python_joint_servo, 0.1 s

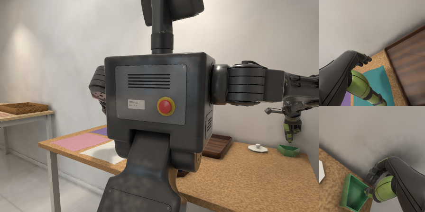R joints 85 48 -105 55 -105 38 -155, 653 -456 75, 2 -13 -99, 99 -12 4, 18, tips 15 29 125, 23 65 126, 6 59 125, -10 40 66, -22 39 60. L joints 55 31 -33 105 37 -102 37, 543 198 212, 0 0 -100, -100 0 0, 96, tips 15 12 123, 21 -106 124, 4 -106 125, -13 -107 122, -28 -104 102. Torso joints 412. Base. Camera -499 -218 386, 91 40 -14, 40 -91 1
right.servo_j([1.490, 0.843, -1.833, 0.961, -1.832, 0.662, -2.711])
right.gripper.move(0.018)
right.move_thumb(0.015, 0.029, 0.125)
right.move_index(0.023, 0.065, 0.126)
right.move_middle(0.006, 0.059, 0.125)
right.move_ring(-0.010, 0.040, 0.066)
right.move_little(-0.022, 0.039, 0.060)
left.servo_j([0.964, 0.547, -0.574, 1.836, 0.642, -1.781, 0.639])
left.gripper.move(0.096)
left.move_thumb(0.015, 0.012, 0.123)
left.move_index(0.021, -0.106, 0.124)
left.move_middle(0.004, -0.106, 0.125)
left.move_ring(-0.013, -0.107, 0.122)
left.move_little(-0.028, -0.104, 0.102)
torso.move(0.412)
base.move(0.000, 0.000, 0.000)

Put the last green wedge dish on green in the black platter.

right.servo_j([1.500, 0.892, -1.855, 1.058, -1.937, 0.632, -2.584])
right.gripper.move(0.028)
right.move_index(0.023, 0.064, 0.126)
right.move_middle(0.006, 0.081, 0.127)
right.move_ring(-0.010, 0.040, 0.065)
left.servo_j([0.965, 0.546, -0.574, 1.833, 0.642, -1.780, 0.639])
